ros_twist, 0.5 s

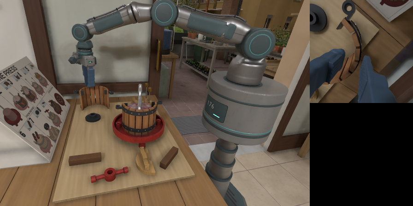R 717 -334 132, 0 0 -100, 28 -96 0, 29. Base. Camera 730 584 466, -35 -82 -44, -93 36 7

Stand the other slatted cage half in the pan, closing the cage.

twist: {linear: {x: 0.000, y: 0.005, z: -0.050}, angular: {x: -0.01, y: -0.01, z: 0.00}}
gripper: {position: 0.029}
cmd_vel: {linear: {x: 0.000, y: 0.000}, angular: {z: 0.000}}
